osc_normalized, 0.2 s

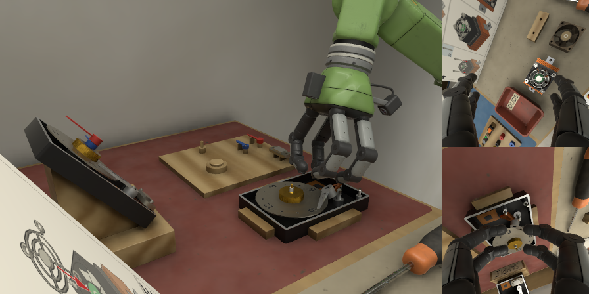R 450 -405 42, 39 -2 -92, 58 78 23, 24, tips 18 -20 131, 18 20 130, -18 20 131, -18 -20 130. L 611 -56 148, 39 -19 -90, -92 -10 -38, 126, tips 18 74 147, 18 -74 147, -18 -74 147, -18 74 147. Camera 887 -235 273, -74 -57 -37, -60 80 -3

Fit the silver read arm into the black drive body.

[0.015, 0.000, -0.038, -0.004, 0.006, 0.000, 0.63, 0.000, 0.000, 0.000, 0.000, 0.000, 0.000, 0.000, 0.000, 0.000, 0.000, 0.000, 0.000, 0.000, 0.000, 0.000, 0.000, 0.000, 0.000, -1.00, 0.000, 0.000, 0.000, 0.000, 0.000, 0.000, 0.000, 0.000, 0.000, 0.000, 0.000, 0.000]
